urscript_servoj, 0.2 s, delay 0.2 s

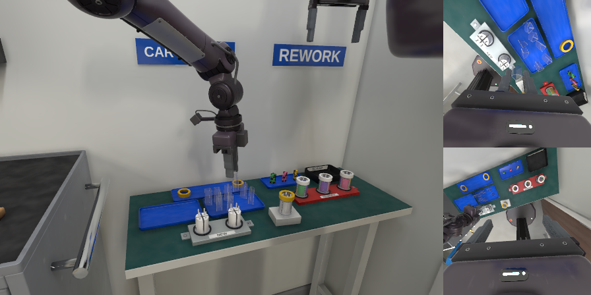R joints 153 -5 -137 100 -25 54 -160, 442 31 496, 0 0 -100, 0 -100 0, 110. L joints 51 69 -82 108 -61 -17 5, 379 288 155, 4 -11 -99, 89 -45 8, 25. Torso joints 925. Base. Camera -216 367 439, 94 -8 -34, -8 -100 2
servoj([2.6757, -0.0887, -2.3851, 1.7431, -0.4450, 0.9453, -2.7853]) # right
rq_move(0) # right
servoj([0.8920, 1.2010, -1.4251, 1.8843, -1.0619, -0.3039, 0.0869]) # left
rq_move(198) # left
set_torso([0.925])
set_base([0.000, 0.000, 0.0000])

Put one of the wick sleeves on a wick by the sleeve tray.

servoj([2.6724, -0.0888, -2.3904, 1.7396, -0.4437, 0.9454, -2.7897]) # right
servoj([0.8087, 1.3291, -1.4532, 1.9175, -0.8993, -0.2253, -0.1191]) # left
rq_move(204) # left
set_base([0.000, 0.000, 0.0001])
